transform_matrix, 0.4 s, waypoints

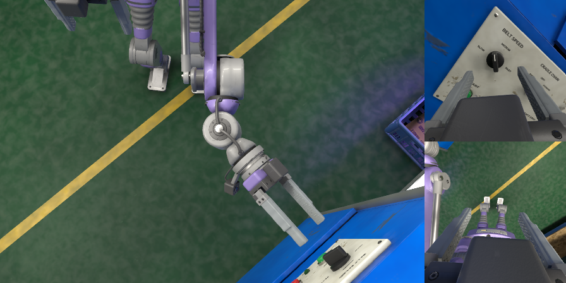R 413 10 1273, 0 0 -100, 0 -100 0, 80. L 698 387 1100, 71 71 0, 50 -50 70, 75. Camera 732 223 1908, -22 -3 -98, -7 100 -1
right matrix: 1.000 0.001 0.000 0.413 0.001 -1.000 0.000 0.010 0.000 0.000 -1.000 1.273; gripper: 0.080
left matrix: -0.499 0.503 0.706 0.698 0.497 -0.501 0.709 0.387 0.710 0.705 0.000 1.100; gripper: 0.075

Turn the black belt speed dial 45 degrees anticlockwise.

right matrix: 1.000 0.001 0.000 0.414 0.001 -1.000 0.000 0.010 0.000 0.000 -1.000 1.273
left matrix: -0.500 0.505 0.704 0.666 0.496 -0.500 0.710 0.355 0.711 0.704 -0.001 1.100; gripper: 0.080
